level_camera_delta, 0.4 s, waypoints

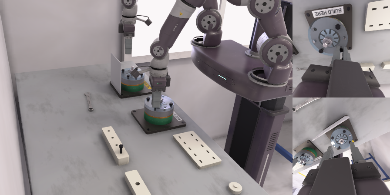R -57 474 1345, 0 100 0, -8 0 100, 56. L 68 574 1025, 0 100 0, 11 0 -99, 12. Base. Camera 1527, 3 47 88, 100 -6 0

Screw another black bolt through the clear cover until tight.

R500500500 L501501501500504500515 B500500500
